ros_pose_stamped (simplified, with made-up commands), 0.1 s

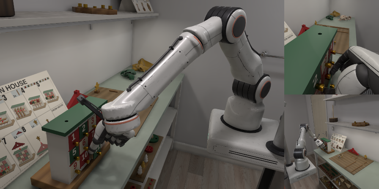R 561 374 956, 50 1 -87, -3 -100 -2, 28, tips 21 32 177, 21 100 178, 9 64 89, -14 60 80, -31 59 72. Base. Camera 232 948 1427, 27 -88 -38, -94 -32 7
pose: {position: {x: 0.5612, y: 0.3737, z: 0.9563}, orientation: {x: -0.966, y: 0.017, z: -0.258, w: 0.008}}
gripper: {position: 0.0280}
thumb: {thumb_x: 0.0206, thumb_y: 0.0323, thumb_z: 0.1767}
index: {index_x: 0.0210, index_y: 0.0996, index_z: 0.1781}
middle: {middle_x: 0.0093, middle_y: 0.0636, middle_z: 0.0893}
ring: {ring_x: -0.0135, ring_y: 0.0604, ring_z: 0.0796}
little: {little_x: -0.0312, little_y: 0.0593, little_z: 0.0718}
base: {forward: 0.0000, left: 0.0000, turn_left: 0.000}

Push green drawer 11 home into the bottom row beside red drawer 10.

pose: {position: {x: 0.5582, y: 0.3737, z: 0.9552}, orientation: {x: -0.966, y: 0.017, z: -0.258, w: 0.008}}
gripper: {position: 0.0305}
thumb: {thumb_x: 0.0206, thumb_y: 0.0303, thumb_z: 0.1767}
index: {index_x: 0.0218, index_y: 0.1010, index_z: 0.1780}
middle: {middle_x: 0.0093, middle_y: 0.0637, middle_z: 0.0893}
ring: {ring_x: -0.0142, ring_y: 0.0604, ring_z: 0.0792}
little: {little_x: -0.0308, little_y: 0.0593, little_z: 0.0718}
